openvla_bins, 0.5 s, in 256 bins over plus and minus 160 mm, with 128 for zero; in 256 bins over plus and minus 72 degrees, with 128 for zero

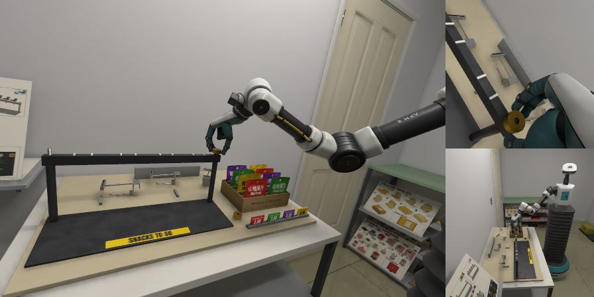R -16 3 682, -13 96 24, -81 -24 53, 30, tips 16 24 124, 24 70 125, 6 69 124, -9 41 59, -21 40 54. Base. Camera 1230, 14 -96 -24

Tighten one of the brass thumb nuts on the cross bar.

128 127 128 142 37 107 85 127 128 129 128 128 128 128 129 129 127 127 131 128 127 131 128 128 128
